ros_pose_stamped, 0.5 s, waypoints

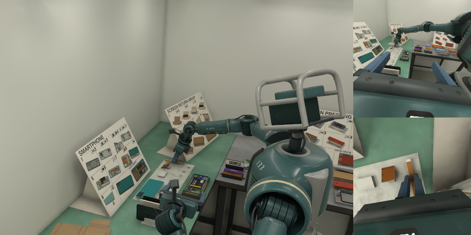R 585 -503 23, 35 0 -94, 0 -100 0, 12. L 346 109 255, 5 -99 -10, -99 -4 -10, 110. Base. Camera 67 1150 936, 28 -89 -36, -94 -32 6
right_pose: {position: {x: 0.5851, y: -0.5027, z: 0.0234}, orientation: {x: -0.984, y: 0.000, z: -0.176, w: 0.001}}
right_gripper: {position: 0.0119}
left_pose: {position: {x: 0.3458, y: 0.1086, z: 0.2549}, orientation: {x: 0.512, y: -0.536, z: 0.509, w: 0.437}}
left_gripper: {position: 0.1100}
base: {forward: 0.0000, left: 0.0000, turn_left: 0.000}

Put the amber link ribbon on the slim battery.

right_pose: {position: {x: 0.5787, y: -0.4968, z: 0.0476}, orientation: {x: -0.984, y: 0.027, z: -0.176, w: -0.004}}
right_gripper: {position: 0.0089}
left_pose: {position: {x: 0.3458, y: 0.1086, z: 0.2549}, orientation: {x: 0.512, y: -0.536, z: 0.510, w: 0.437}}
base: {forward: -0.0004, left: 0.0002, turn_left: 0.000}
